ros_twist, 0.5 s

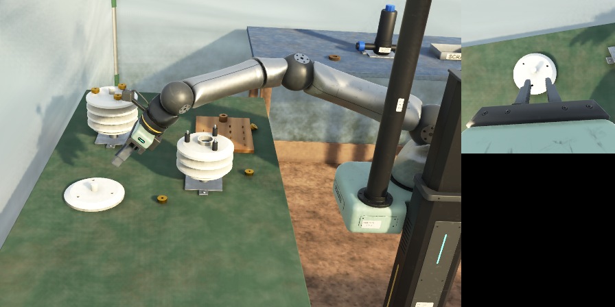R -37 804 108, 5 63 -77, 100 -8 0, 30. Base. Camera -1235 608 774, 88 -6 -47, -3 -100 6

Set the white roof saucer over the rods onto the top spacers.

twist: {linear: {x: -0.016, y: 0.109, z: -0.065}, angular: {x: 0.18, y: 0.00, z: 0.13}}
gripper: {position: 0.030}
cmd_vel: {linear: {x: 0.000, y: 0.000}, angular: {z: 0.000}}
